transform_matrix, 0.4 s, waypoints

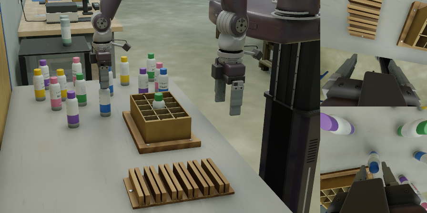R 506 -271 130, 0 0 -100, -16 -99 0, 47. L 303 238 197, 1 0 -100, -15 -99 0, 94. Base. Camera 906 1162 625, -37 -85 -37, -92 40 0
right matrix: 0.987 -0.159 0.002 0.506 -0.159 -0.987 -0.003 -0.271 0.002 0.003 -1.000 0.130; gripper: 0.047
left matrix: 0.988 -0.151 0.006 0.303 -0.151 -0.989 0.001 0.238 0.006 -0.001 -1.000 0.197; gripper: 0.094
base: 0.000 0.000 0.000

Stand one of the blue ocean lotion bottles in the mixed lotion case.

right matrix: 0.987 -0.159 0.008 0.507 -0.159 -0.987 -0.003 -0.271 0.009 0.002 -1.000 0.124
left matrix: 0.987 -0.162 0.011 0.302 -0.162 -0.987 0.003 0.238 0.011 -0.005 -1.000 0.197
base: 0.000 0.000 -0.001
